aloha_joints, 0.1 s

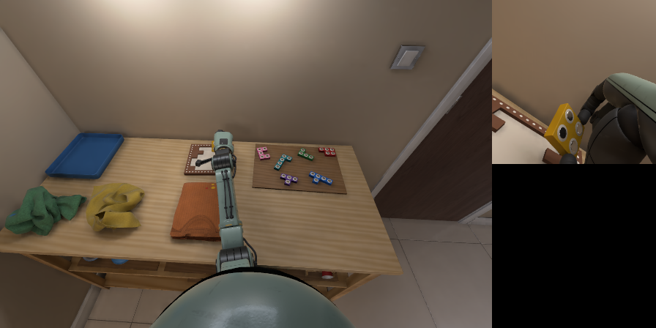R joints -14 24 82 -8 -39 12, 822 179 68, 50 11 -86, 86 7 51, 28, tips 21 24 132, 22 88 131, 8 54 76, -13 52 67. Torso joints 587. Base. Camera 108 6 765, 66 5 -75, 8 -100 0
[-0.237, 0.419, 1.425, -0.146, -0.672, 0.216, 0.25, 0.021, 0.024, 0.132, 0.022, 0.088, 0.131, 0.008, 0.054, 0.076, -0.013, 0.052, 0.067, 0.587, 0.000, 0.000, 0.000]

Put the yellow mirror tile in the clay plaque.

[-0.320, 0.496, 1.356, -0.306, -0.825, 0.304, 0.11, 0.022, 0.034, 0.130, 0.023, 0.079, 0.129, 0.008, 0.053, 0.076, -0.013, 0.052, 0.067, 0.587, 0.000, 0.000, 0.000]
